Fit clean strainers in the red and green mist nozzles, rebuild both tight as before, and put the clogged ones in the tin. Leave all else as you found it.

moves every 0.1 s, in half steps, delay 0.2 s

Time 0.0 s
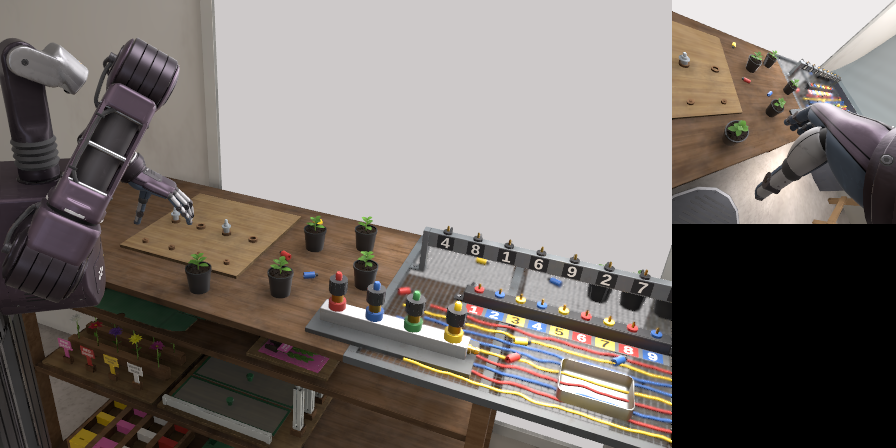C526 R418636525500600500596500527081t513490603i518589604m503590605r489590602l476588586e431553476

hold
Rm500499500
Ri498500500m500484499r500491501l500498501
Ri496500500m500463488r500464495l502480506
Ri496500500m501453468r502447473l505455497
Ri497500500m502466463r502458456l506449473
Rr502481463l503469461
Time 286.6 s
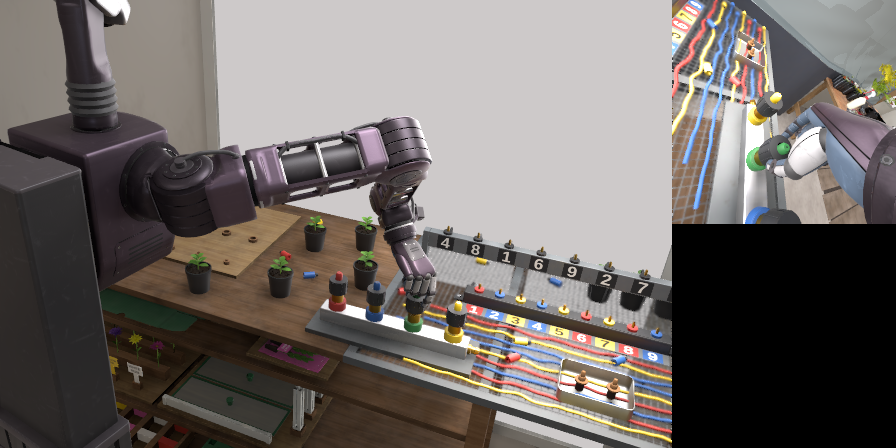C526 R547660499500600500557500418020t513517605i512561605m505538552r491536547l482535543e526574467

R496500501500496500500t500499500i500501500
R497500500500490500500t500497500i500502500
R497498500500468500500t500495500i500504500
R497498500500442500500t500494500i500505500m500499504r500500501l500500502
R499498499500416500500t500496500m500498506r500498505l500499503
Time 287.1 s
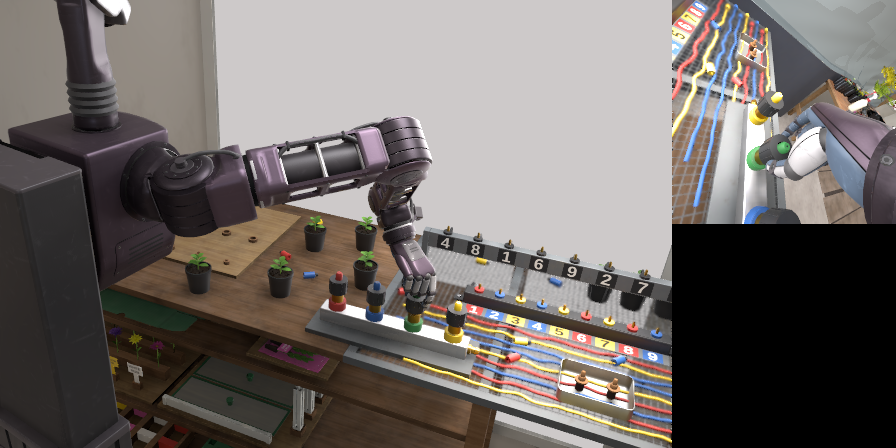C526 R547660499500600500562500421023t513515604i512564605m505538552r491536547l482535543e526573466

R497500497500400500500i500502500m500499507l501498505
R496500499500390500500m500500505r500499503l500499502e520526394
R496500499500388500500m500500504r500500502l500500501e517548365
R497498500501386501500r500500502l500500501e506562354
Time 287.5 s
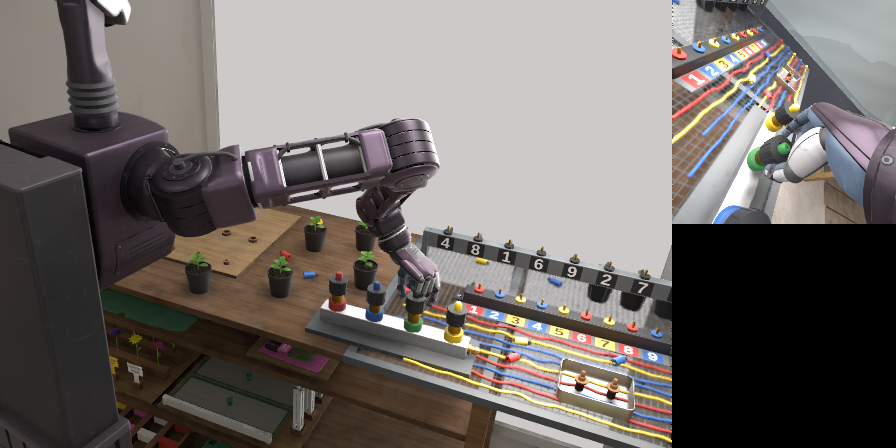C526 R547661499500600500596500472029t513511604i512568605m505536559r492534552l482533547e529574451

R499498499503388500500e493560367
R499498499501392499500r500500502l500500501e483546388
R500498497501398499500t500501500r500500502l500500501
R500498500500410500500l500500501
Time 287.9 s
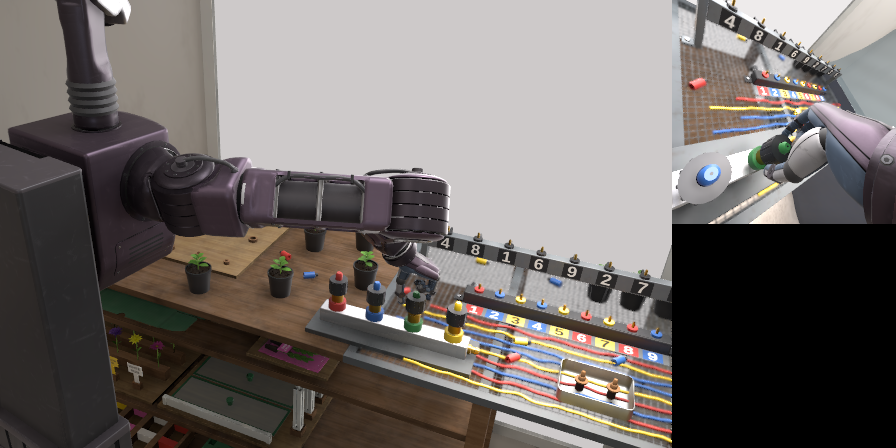C526 R547661499499600499587501550029t513511604i512568605m505536562r492534554l482533548e529585426

R501498501501422501500l501500501
R501500501501432501500l501500501
R500500500501436499500
R499498501501436499500l500500501
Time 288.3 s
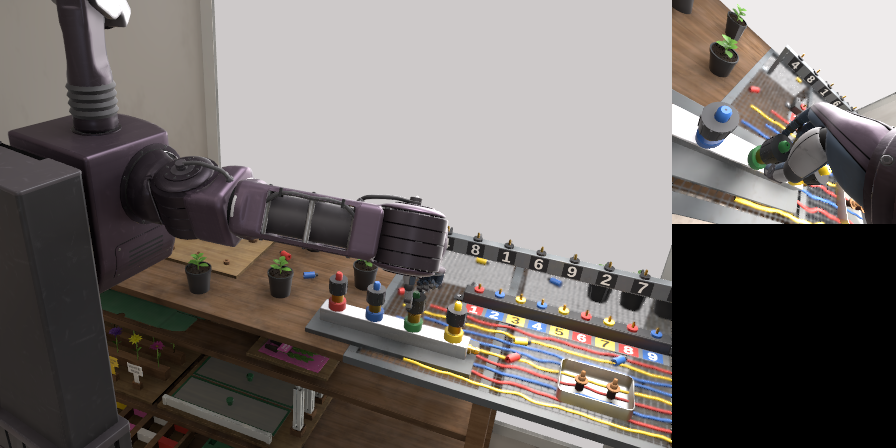C526 R547661499499600499537501593028t513511604i512568605m505536562r492534556l482533549e527586419

R499498501500436500500
R499498501500434500500
R496498501500422500500
R496498501501406501500
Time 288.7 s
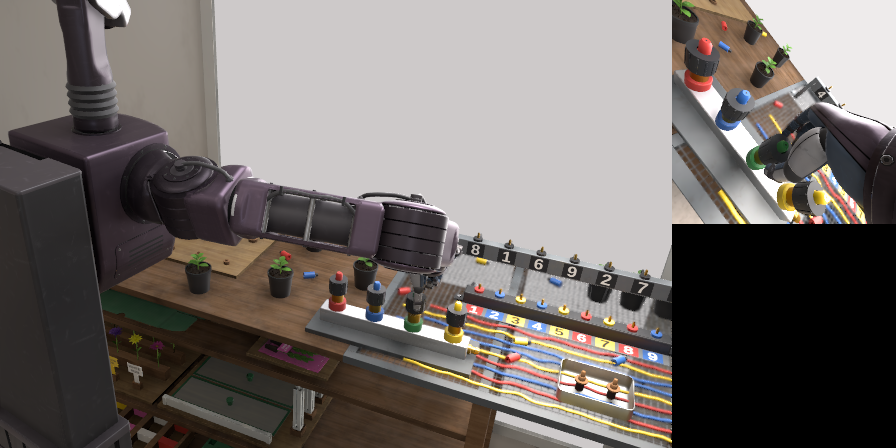C526 R547660499500600499499501600028t513511604i512568605m505536562r492534556l482533550e528586422

R497498503501392501500
R496498504501388501500
R494498503501420501500e502544558
R496498501500462500500
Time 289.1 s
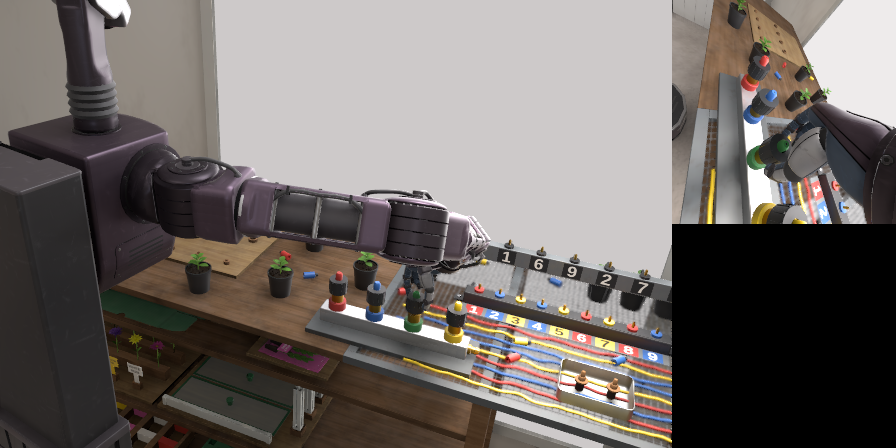C526 R547660499500600500436500577028t513511604i512568605m505536562r492534556l482533550e530589436

hold
hold
hold
R497500500t500505500i500495500
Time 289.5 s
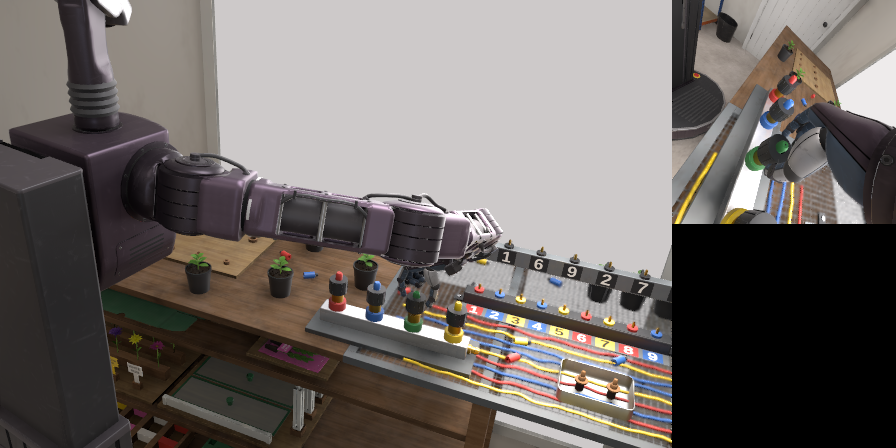C526 R547660499500600500418500557028t513511604i512568605m505536562r492534556l482533550e530594439

R497500500500502500500
Rt500505500i500495500
R497498500500504500500t500504500i500495500
Rt500499500i500495500
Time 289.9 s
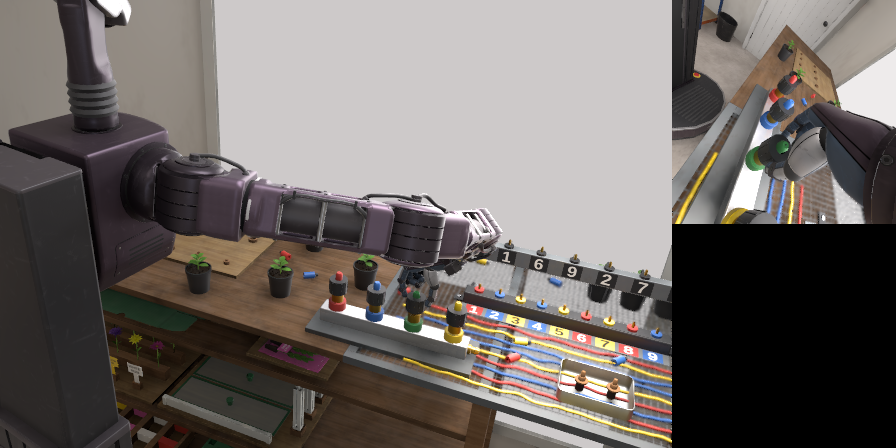C526 R547660499500600500419500558022t513515604i512564605m505536562r492534556l482533550e530594439

R497498500501508499500t500501500i500499500
R497498500501522499500t501507499i501494499r500500499
R499498499500544500500t501513498i501489498m500500498r500500497l500500498
R499500499499574499500t502516496i502486496m500500497l501500498
